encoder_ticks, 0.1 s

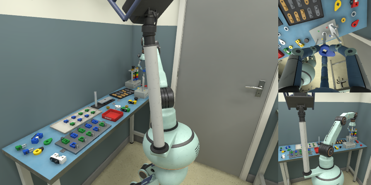R joints 59 38 49 8 88 84, 329 -519 258, 1 0 -100, -80 -61 0, 30, tips 0 -22 145, 21 11 146, -20 11 146. Torso joints 244. Base. Camera -297 813 597, 42 -83 -36, -89 -46 3
2719,2484,2602,2140,3048,3001,30,0,-22,145,21,11,146,-20,11,146,244,0,0,2048

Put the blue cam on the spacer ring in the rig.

2716,2486,2604,2140,3043,2998,15,0,-9,139,2,1,136,0,2,136,244,0,0,2048
